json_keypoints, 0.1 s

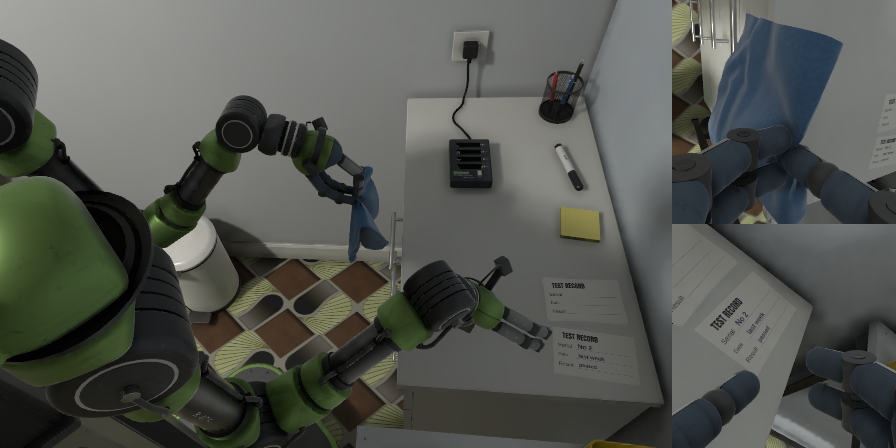R 542 -397 688, 52 -63 -58, -27 -77 58, 27, tips 0 -23 145, 12 21 146, -12 21 147. L 480 -27 764, 32 -36 -88, 59 -65 48, 0, tips 0 8 145, 12 -5 147, -12 -5 147. Camera 147 -516 1480, 30 51 -81, 77 -62 -11
{"right": {"points": [479.3, -321.7, 756.9, 548.7, -378.9, 674.1, 535.9, -414.8, 701.4], "thumb": [0.0, -22.8, 145.4], "index": [11.5, 21.2, 146.3], "middle": [-11.5, 21.1, 146.8]}, "left": {"points": [442.3, 15.7, 869.4, 486.4, -33.5, 768.8, 474.5, -20.6, 759.2], "thumb": [0.0, 8.3, 145.4], "index": [11.5, -4.5, 146.8], "middle": [-11.5, -4.7, 146.6]}}

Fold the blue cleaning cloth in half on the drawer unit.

{"right": {"points": [479.1, -322.1, 758.2, 548.3, -379.3, 675.3, 535.6, -415.1, 702.5], "thumb": [0.0, -22.9, 145.4], "index": [11.5, 21.3, 146.2], "middle": [-11.5, 21.2, 146.7]}, "left": {"points": [442.9, 16.0, 852.7, 487.0, -33.3, 752.1, 475.2, -20.3, 742.6], "thumb": [0.0, -2.3, 140.6], "index": [11.5, 3.6, 143.3], "middle": [-11.5, 2.9, 143.3]}}
